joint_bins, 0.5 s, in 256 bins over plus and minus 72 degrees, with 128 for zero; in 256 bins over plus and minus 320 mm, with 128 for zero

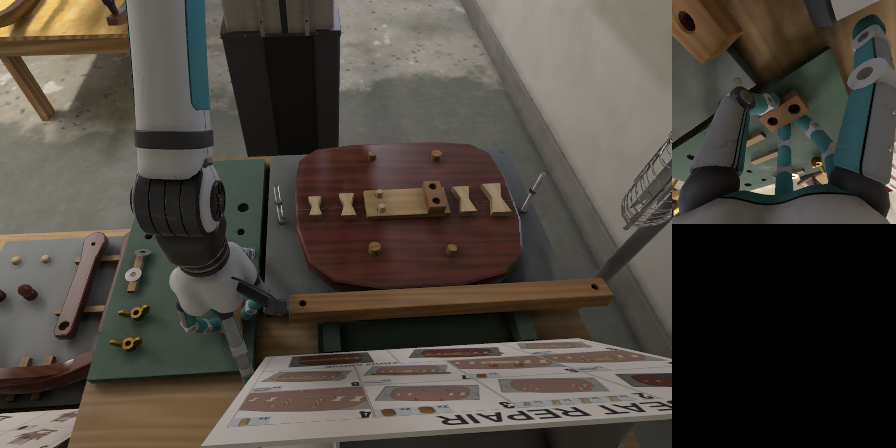R joints 6 69 74 0 37 82, 679 -65 875, 0 0 -100, 5 -100 0, 26, tips 0 -22 146, 99 -32 140, 12 17 146, -11 17 146, -100 -32 140. Torso joints 867. Base. Camera 958 70 1435, -61 4 -79, 6 100 1

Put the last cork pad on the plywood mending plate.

132 112 147 128 125 124 18 128 128 128 125 129 129 128 128 128 128 128 128 128 128 128 128 128 128 128
